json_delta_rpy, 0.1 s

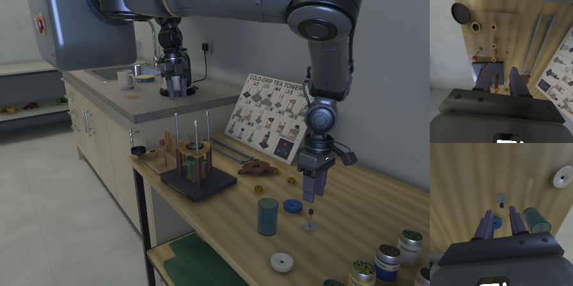R 412 -393 864, 0 0 -100, -98 -18 0, 35. L 351 220 1007, -1 -17 -99, 100 -9 0, 38. Base. Camera -192 -880 1312, 50 78 -38, 84 -55 -2

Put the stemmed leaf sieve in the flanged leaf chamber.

{"right": {"position": {"x": -0.5, "y": -0.4, "z": -5.2}}}
